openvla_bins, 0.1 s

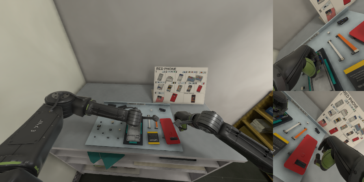R 242 203 535, 0 79 62, -7 -62 79, 5, tips 17 33 106, 18 61 108, 6 44 75, -10 40 66, -21 39 60. L 7 207 603, 0 79 61, -3 61 -79, 0, tips 17 -40 107, 19 -52 108, 6 -43 74, -10 -40 66, -21 -39 60. Base. Camera 558, 0 -79 -61

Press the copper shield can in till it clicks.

128 128 128 128 128 128 13 128 128 128 128 128 128 128 128 128 128 128 128 128 128 128 128 131 130 128 128 128 0 129 125 126 129 132 126 128 128 127 128 128 127 128 128 126 128 128 128
